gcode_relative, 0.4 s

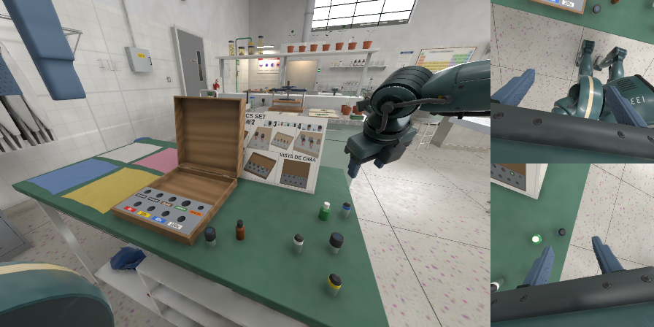R 568 -116 999, 48 -12 -87, 45 -82 36, 60. L 199 291 1197, 0 0 -100, 0 -100 0, 110. Base. Head 22 27. Camera 114 34 1200, 83 33 -46, 37 -93 0

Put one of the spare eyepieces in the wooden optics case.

T1 G91 G1 X-28.6 Y10.9 Z-11.1 A4.3 B8.0 C-9.6 S59.6
